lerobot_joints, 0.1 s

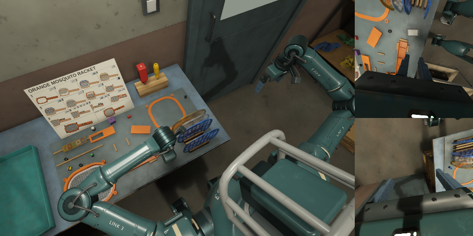R joints 126 74 -99 103 -74 113 -149, 382 -398 325, 0 0 -100, 0 100 0, 110. L joints 98 42 -86 126 -84 94 -6, 357 127 211, 9 1 -100, -100 0 -9, 24. Torso joints 380. Base. Camera 137 214 989, 38 -25 -89, -48 -87 3
{"right_j1.pos": 126.0, "right_j2.pos": 74.2, "right_j3.pos": -99.2, "right_j4.pos": 102.6, "right_j5.pos": -74.4, "right_j6.pos": 112.6, "right_j7.pos": -149.3, "right_grip.pos": 100, "left_j1.pos": 98.3, "left_j2.pos": 42.0, "left_j3.pos": -85.7, "left_j4.pos": 125.8, "left_j5.pos": -84.2, "left_j6.pos": 94.2, "left_j7.pos": -6.2, "left_grip.pos": 22, "t1.pos": 379.7, "forward.pos": 0.0, "left.pos": 0.0, "turn_left.pos": 0.0}

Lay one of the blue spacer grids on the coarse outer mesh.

{"right_j1.pos": 126.1, "right_j2.pos": 74.3, "right_j3.pos": -99.2, "right_j4.pos": 102.6, "right_j5.pos": -74.3, "right_j6.pos": 112.6, "right_j7.pos": -149.3, "right_grip.pos": 100, "left_j1.pos": 99.0, "left_j2.pos": 32.0, "left_j3.pos": -84.5, "left_j4.pos": 120.4, "left_j5.pos": -81.2, "left_j6.pos": 94.9, "left_j7.pos": -1.3, "left_grip.pos": 22, "t1.pos": 379.6, "forward.pos": 0.1, "left.pos": -0.2, "turn_left.pos": 0.0}
